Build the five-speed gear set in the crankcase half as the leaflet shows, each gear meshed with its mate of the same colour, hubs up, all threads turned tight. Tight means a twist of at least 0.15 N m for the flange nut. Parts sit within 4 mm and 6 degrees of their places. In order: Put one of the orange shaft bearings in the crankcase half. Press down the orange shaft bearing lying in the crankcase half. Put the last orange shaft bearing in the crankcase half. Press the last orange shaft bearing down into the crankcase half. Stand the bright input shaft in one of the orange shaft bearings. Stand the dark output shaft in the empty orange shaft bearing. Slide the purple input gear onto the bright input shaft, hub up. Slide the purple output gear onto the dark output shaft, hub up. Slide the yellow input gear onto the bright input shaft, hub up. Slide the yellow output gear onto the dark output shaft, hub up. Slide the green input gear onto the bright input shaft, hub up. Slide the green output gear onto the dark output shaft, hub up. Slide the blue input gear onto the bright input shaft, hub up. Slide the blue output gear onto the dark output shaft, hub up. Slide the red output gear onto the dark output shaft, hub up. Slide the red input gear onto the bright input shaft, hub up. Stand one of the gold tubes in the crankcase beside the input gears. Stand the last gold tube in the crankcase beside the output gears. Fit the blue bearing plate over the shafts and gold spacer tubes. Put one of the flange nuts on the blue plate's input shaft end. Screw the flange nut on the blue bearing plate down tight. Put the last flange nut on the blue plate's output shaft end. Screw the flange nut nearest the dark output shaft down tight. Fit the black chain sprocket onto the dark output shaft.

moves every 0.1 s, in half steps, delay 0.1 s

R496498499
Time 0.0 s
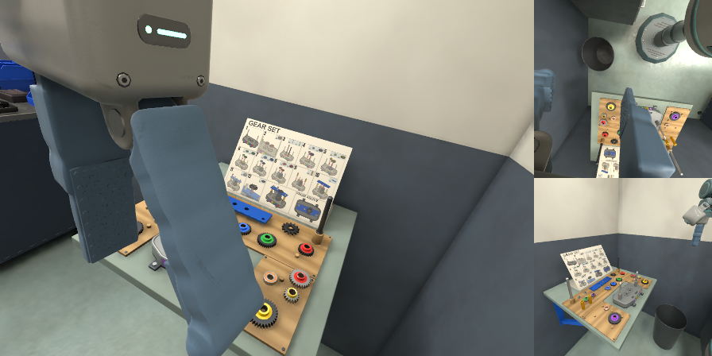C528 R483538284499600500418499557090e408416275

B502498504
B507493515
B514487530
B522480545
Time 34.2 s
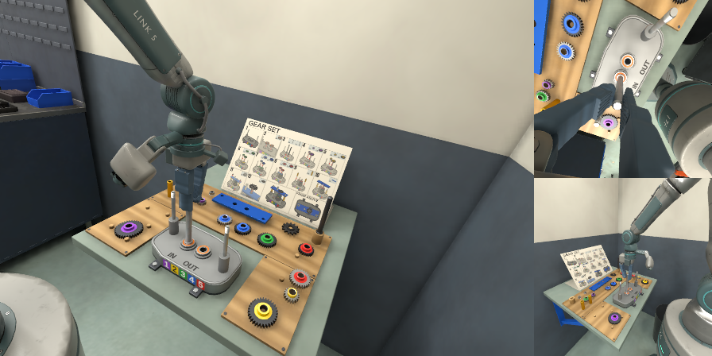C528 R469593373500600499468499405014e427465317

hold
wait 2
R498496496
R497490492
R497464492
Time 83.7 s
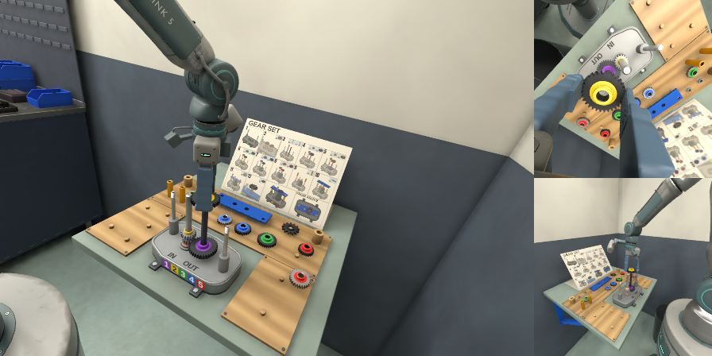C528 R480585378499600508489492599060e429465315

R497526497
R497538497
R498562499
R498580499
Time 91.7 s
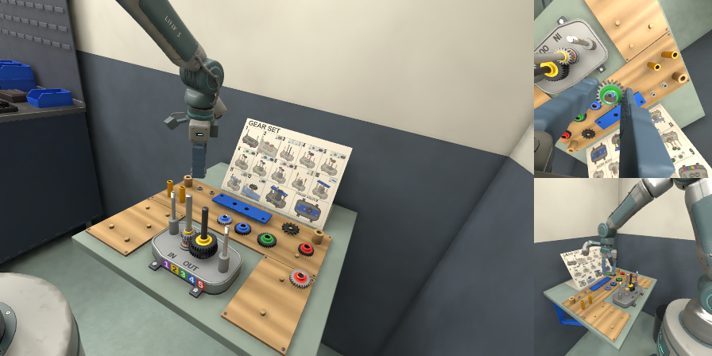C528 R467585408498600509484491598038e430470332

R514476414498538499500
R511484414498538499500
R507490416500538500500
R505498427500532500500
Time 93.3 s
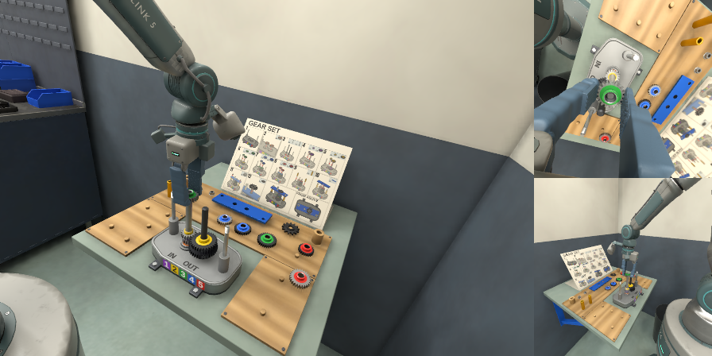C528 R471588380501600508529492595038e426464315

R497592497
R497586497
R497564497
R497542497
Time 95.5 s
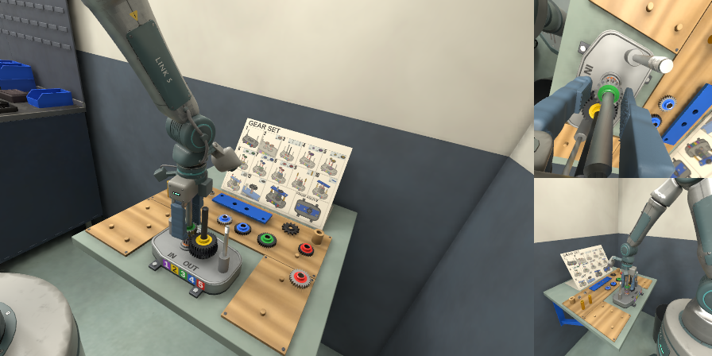C528 R471609380501600508529492595048e436470328

R497404497
R498390499
R510388504
R526400510500500500519
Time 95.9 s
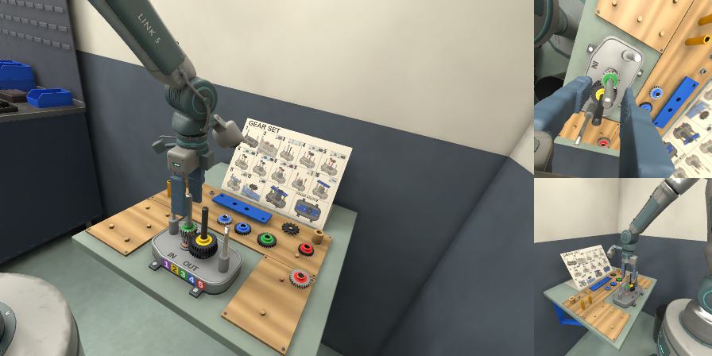C528 R472590381502600508529492595048e428465318

R554432521
R579468532500502500500
R596504539
R598528540500504500500
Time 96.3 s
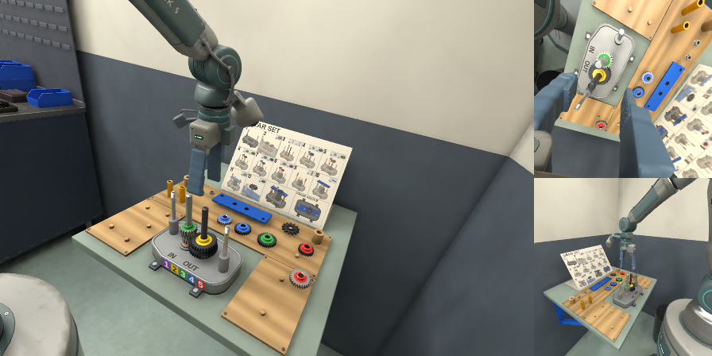C528 R484579386501600508530492595067e429465316

R595546538
R590556534
R584566534500502497500
R580572533
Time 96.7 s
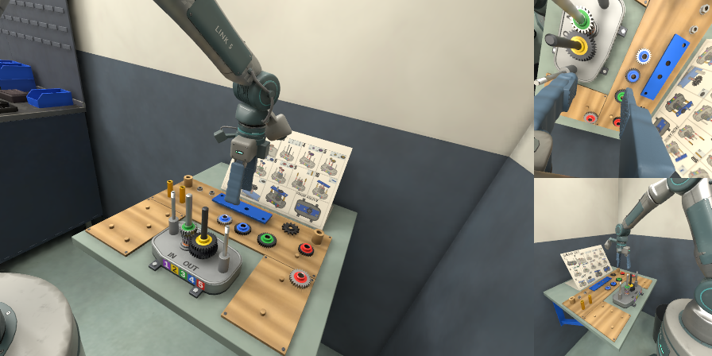C528 R503589394501600507531493595067e444473329

R576578532501502498500
R571584528501502498500
R561592524
R549594519
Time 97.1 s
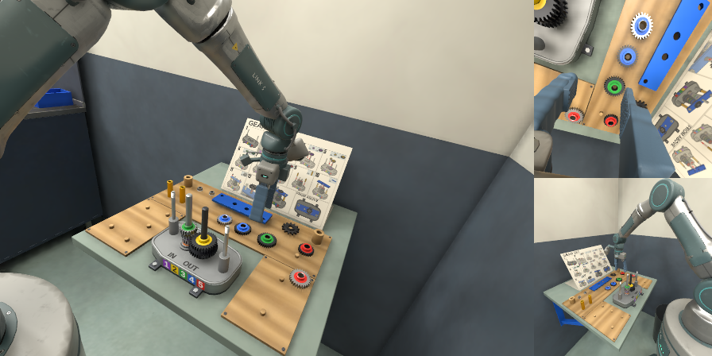C528 R519605400501600507533493594067e458486340

R533586513501502498500
R519570506
R504540501
hold
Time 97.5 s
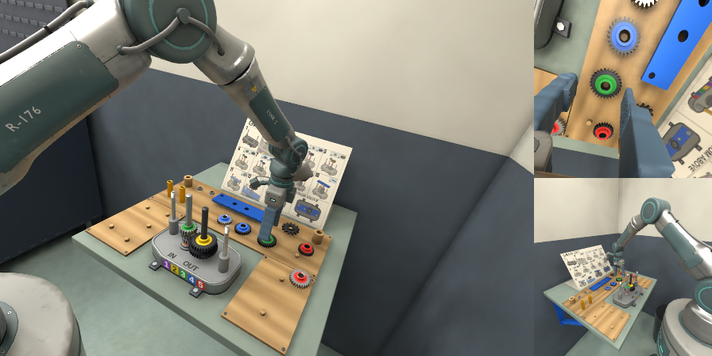C528 R525622403501600507533493594067e468498347

hold
R498498499
hold
hold
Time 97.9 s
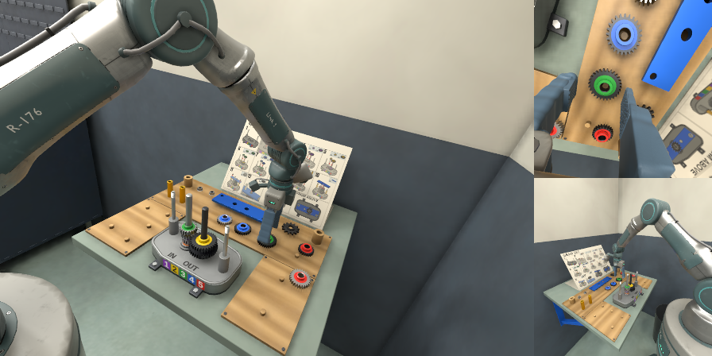C528 R525622403501600507533493594067e469499347

R497516497
R496532499
R497538500
R498526499
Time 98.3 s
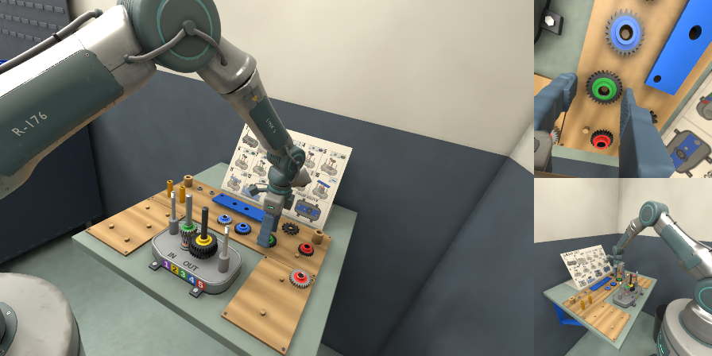C528 R525627403501600507533493594067e470501348

R498514496
R497504495
hold
hold
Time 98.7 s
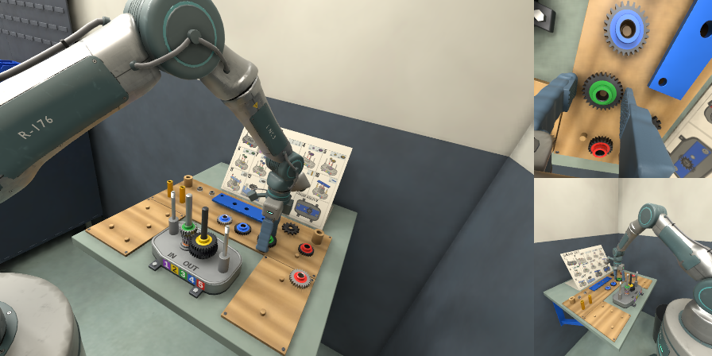C528 R525630403501600507533493594067e471503349

R498496496
R498496496501500498476
hold
hold
hold
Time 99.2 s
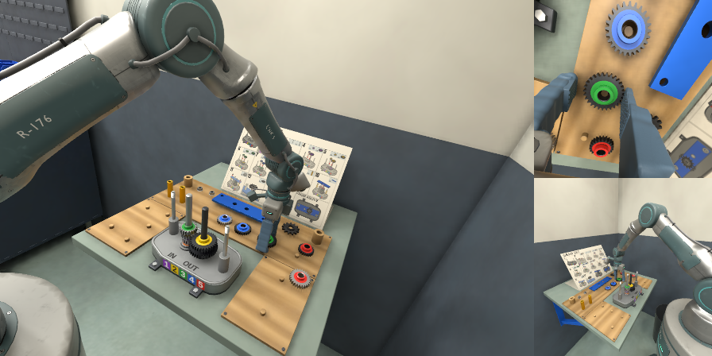C528 R525630402502600508533492594067e471502349

hold
R497496500500500500500
hold
hold
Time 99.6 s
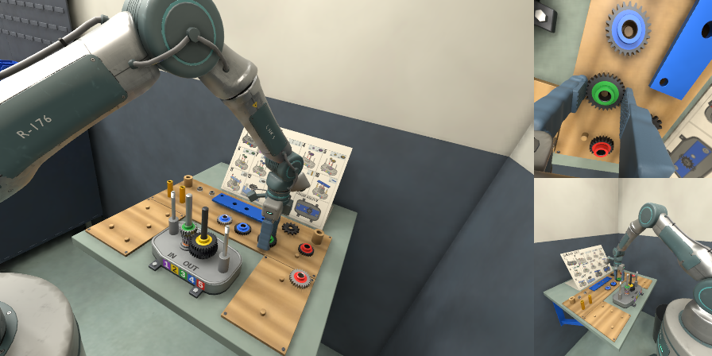C528 R525630402502600507533492594054e471502349

hold
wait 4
R497462497
R491428495
R476398485500502500500
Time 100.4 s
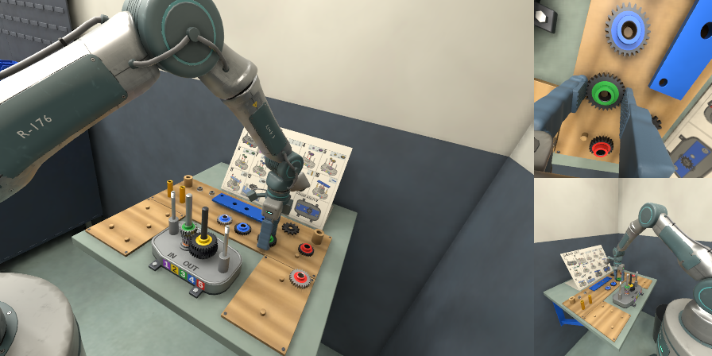C528 R525628402502600507533492594054e470501348

R461394474
R450394466500504500500
R441400461499504502500
R433406458499504502500
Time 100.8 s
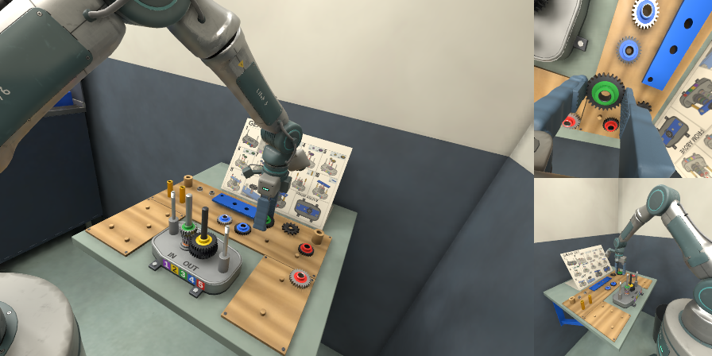C528 R519608398502600508535492593054e460487340

R430410455499504502500
R424416450499506502500
R419426447499506502500
R411442443497506500500
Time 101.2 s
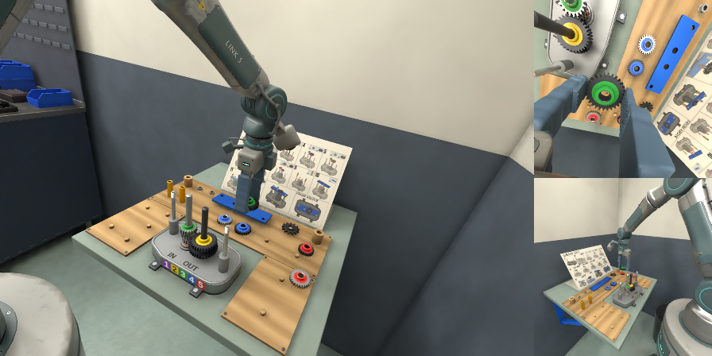C528 R505590390503600508538492592054e446474328

R410462442497506500500
R420490448499506502500
R438512459
R464516477499502502500
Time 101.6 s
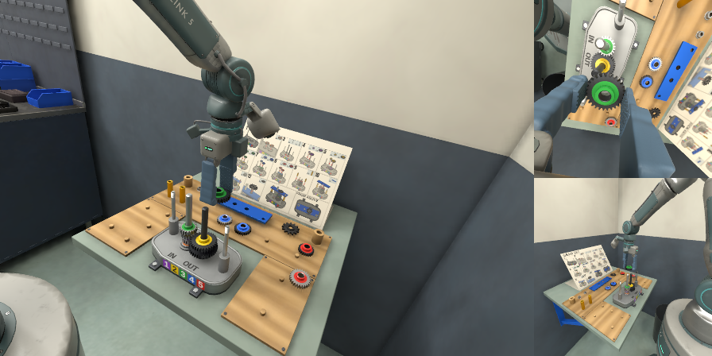C528 R488583379504600508542492590054e431465316

hold
hold
hold
hold
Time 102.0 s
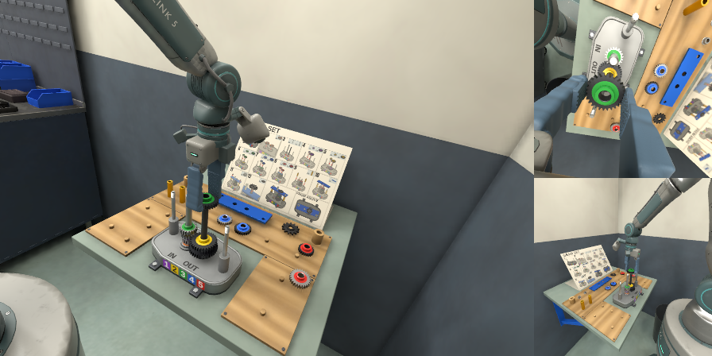C528 R484585376503600507543492590054e429465315

R498506496
R498518496
R497526497
R497528497
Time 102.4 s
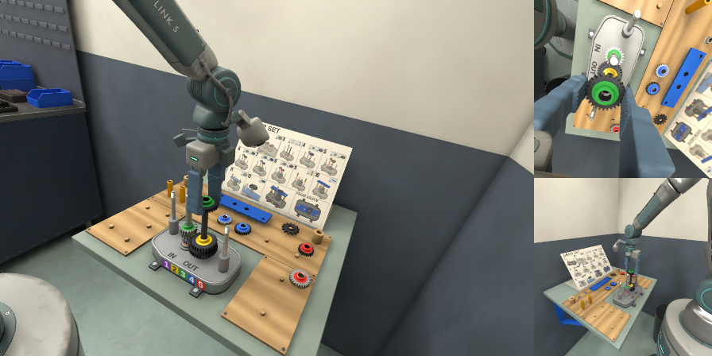C528 R484588376503600507543492590054e430465315

R498544499
R498564499
R498572499
R497566497
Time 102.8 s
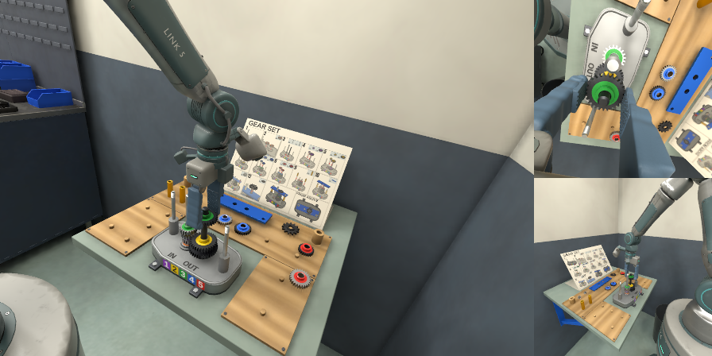C528 R484599376503600507543493590054e435467320

R497546497
R498530496
R500518497
R498514499
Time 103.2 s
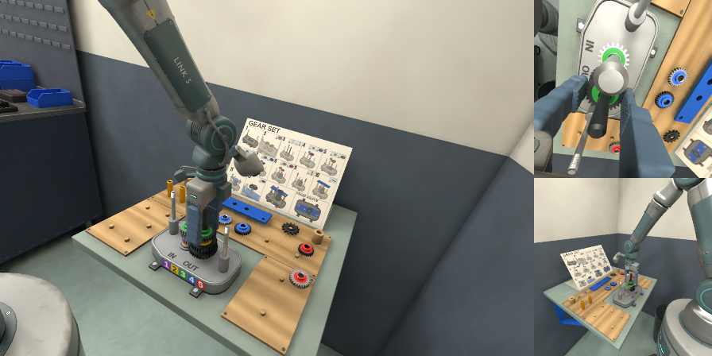C528 R484609376503600507543492590054e440471326

R498508499
hold
hold
R497496497500500500510
hold
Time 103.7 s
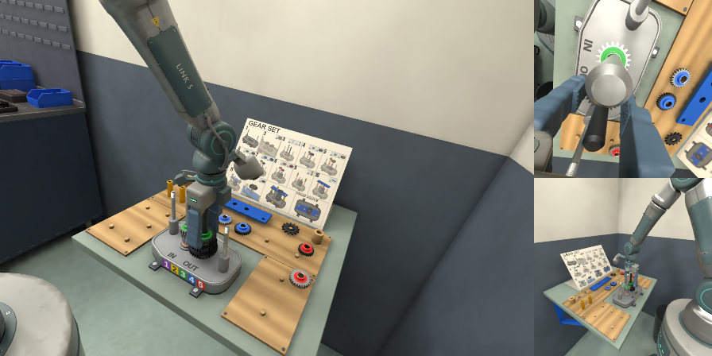C528 R484611376503600507543492590054e441472327

hold
hold
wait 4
R497500497
hold
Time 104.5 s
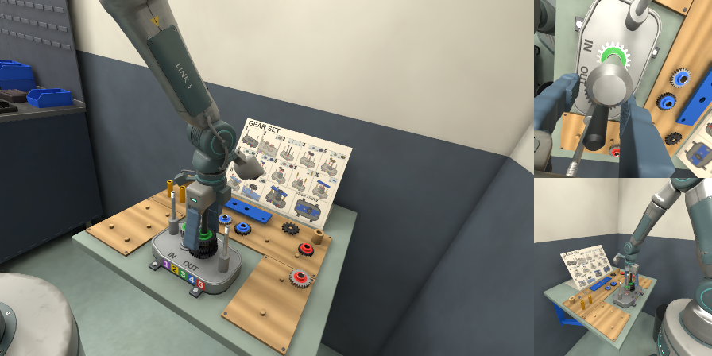C528 R484610376503600507543493590064e441472327

hold
hold
R500496500
R500490503
R500464503
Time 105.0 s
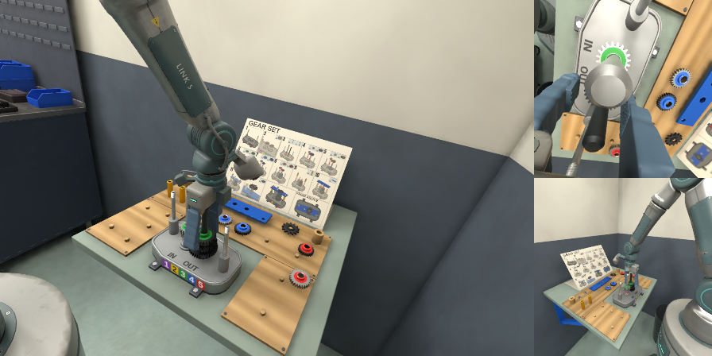C528 R484610376503600507543493590064e441472327

R499434502
R500408500
R502396501
R511396515
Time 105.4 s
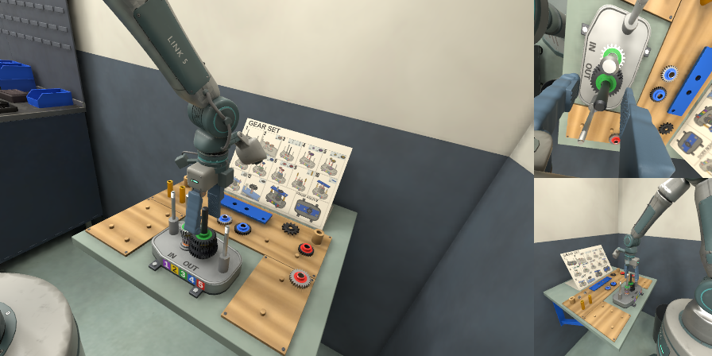C528 R484597377503600507543492590064e436468322

R516410530500500500493
R525446554
R530486572
R529526582
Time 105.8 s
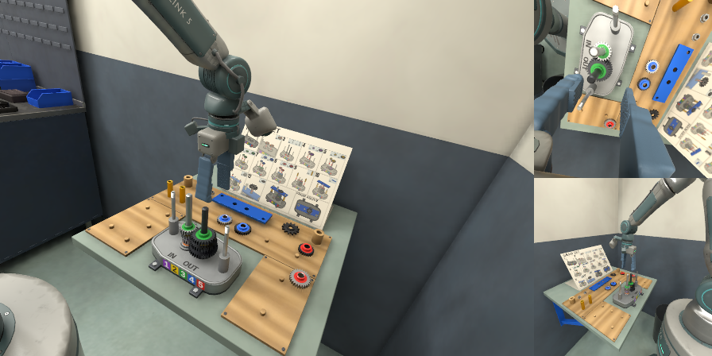C528 R488582384503600507543492590057e432466318

R522552584
R511568579502498501500
R503578575
R497582570
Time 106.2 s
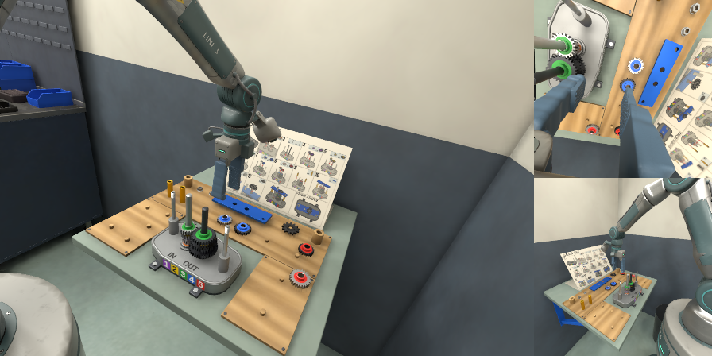C528 R493593401502600506542494590057e441474333

R493586563
R490590557
R488592550
R490582536
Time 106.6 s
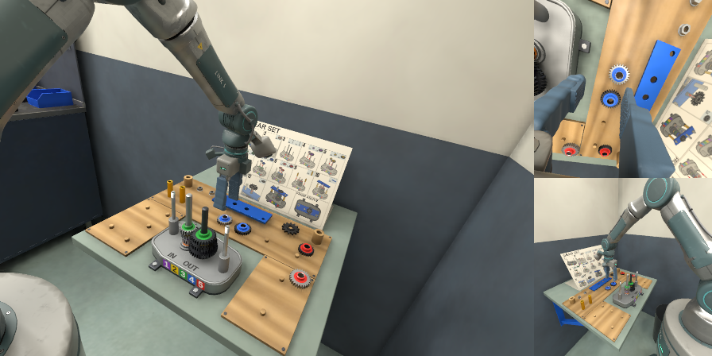C528 R492611414502600506542494590057e448485347

R491564522
R495536506
R496512502
hold
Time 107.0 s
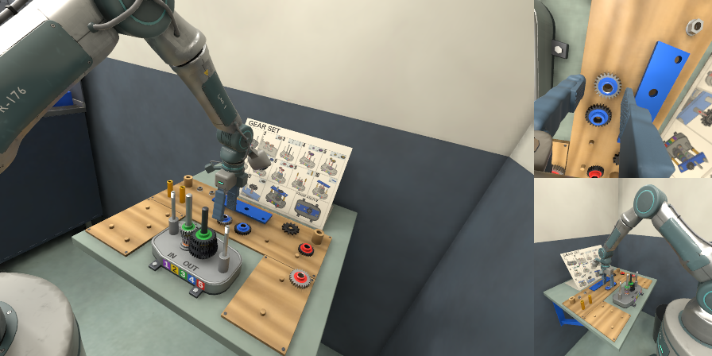C528 R491623418502600507542493590057e451493355

hold
R498516499
R498532499
R498538499
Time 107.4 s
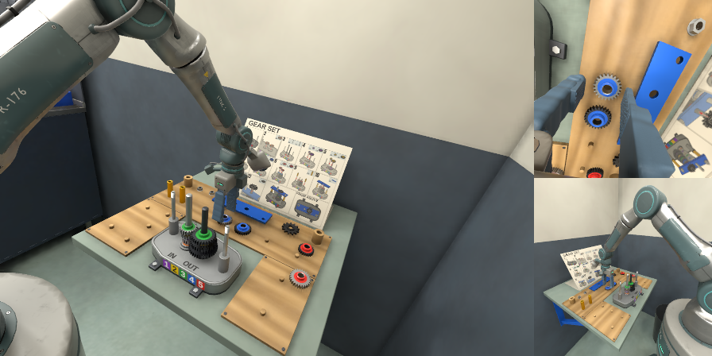C528 R491625418502600507542493590057e451493356

R498526499
R497512497
R495502493
hold
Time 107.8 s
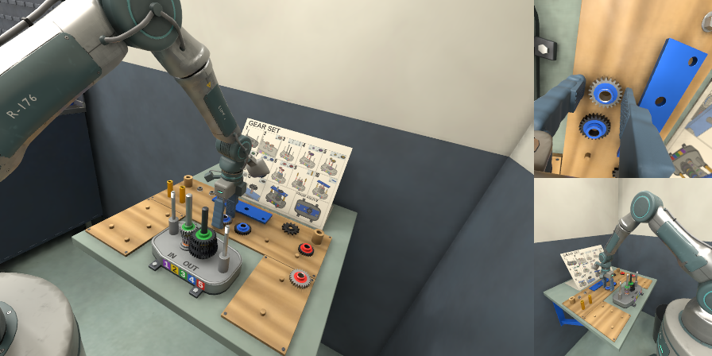C528 R491630418502600507542493590057e453496358

hold
hold
R498498499500500500476
hold
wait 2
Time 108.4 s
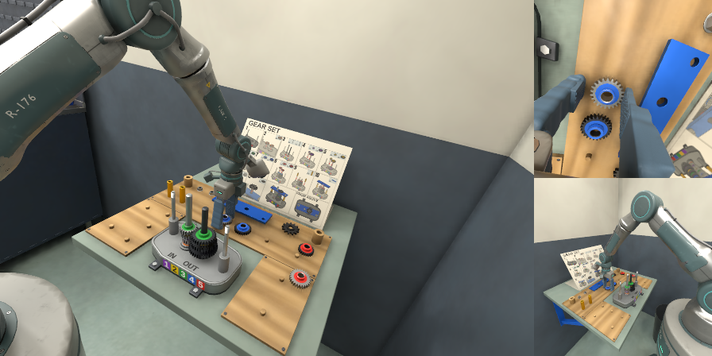C528 R491630418502600507542493590055e453496358

hold
hold
hold
hold
R497464497
